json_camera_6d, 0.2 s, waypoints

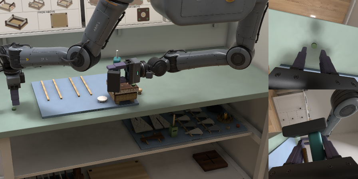R -95 -59 1609, -91 17 -37, 4 -87 -50, 51. L -495 43 1681, -3 90 44, -35 -42 84, 38. Base. Camera 1630, 4 -90 -44
{"right": {"position": [-0.095, -0.059, 1.609], "rotation": [0.410, 0.467, -0.783, 0.037, -0.867, -0.497], "gripper": 0.051}, "left": {"position": [-0.495, 0.043, 1.681], "rotation": [-0.936, 0.127, -0.327, -0.349, -0.423, 0.836], "gripper": 0.038}, "base": [0.000, 0.000, 0.000]}

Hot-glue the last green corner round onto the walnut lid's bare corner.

{"right": {"position": [-0.094, -0.059, 1.609], "rotation": [0.411, 0.467, -0.783, 0.037, -0.867, -0.497], "gripper": 0.049}, "left": {"position": [-0.503, 0.046, 1.680], "rotation": [-0.938, 0.121, -0.326, -0.345, -0.430, 0.834], "gripper": 0.038}, "base": [0.000, 0.000, 0.000]}
